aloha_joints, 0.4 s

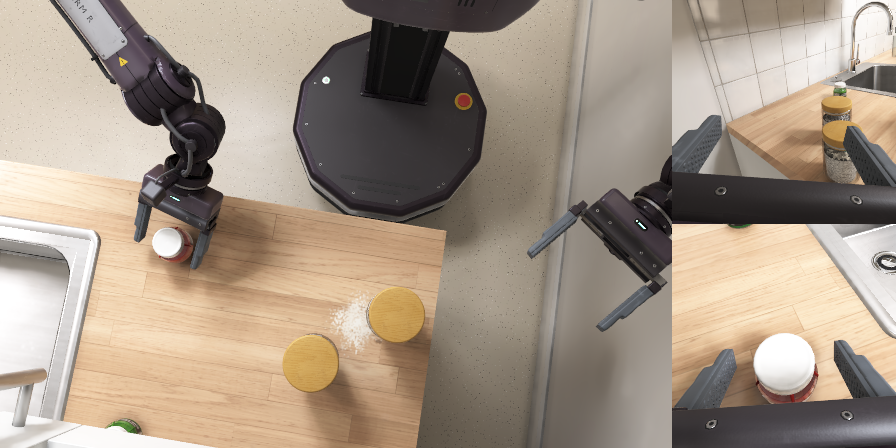R joints 50 84 -87 129 -6 -57 -76, 478 -329 954, 74 -22 -63, -28 -96 0, 88. L joints -32 40 34 134 -39 12 -138, 458 229 1151, 75 -66 -7, -65 -73 -21, 110. Torso joints 786. Camera 546 -48 1981, -14 -3 -99, -16 99 -1
[-0.554, 0.698, 0.600, 2.340, -0.684, 0.214, -2.412, 1.00, 0.877, 1.468, -1.524, 2.243, -0.101, -0.994, -1.322, 0.80, 0.786]

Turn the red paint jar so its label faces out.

[-0.553, 0.699, 0.599, 2.339, -0.684, 0.213, -2.413, 1.00, 0.837, 1.564, -1.564, 2.204, 0.057, -0.645, -1.602, 0.80, 0.786]
